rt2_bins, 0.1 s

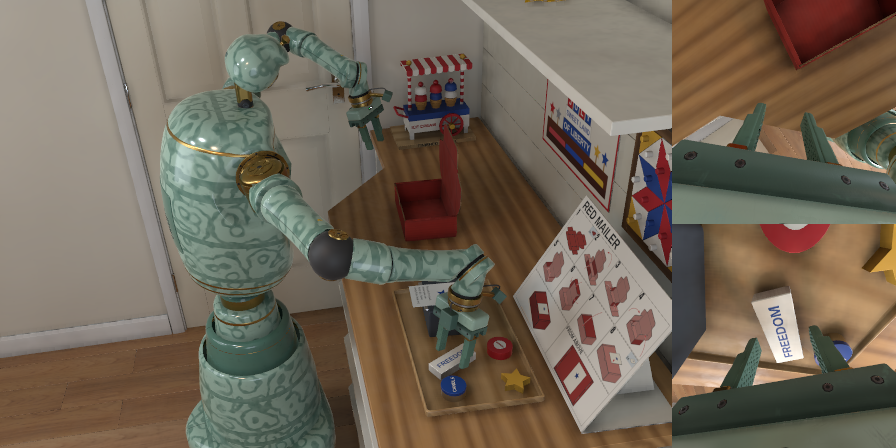R 373 -579 39, -21 -7 -97, 32 -95 0, 60. L 470 184 181, 20 -14 -97, -81 -59 -9, 45. Base. Camera -99 -1594 1072, 20 82 -53, 96 -28 -8

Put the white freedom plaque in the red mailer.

0 128 128 124 128 128 128 115 128 128 128 128 128 128 152 128 128 128
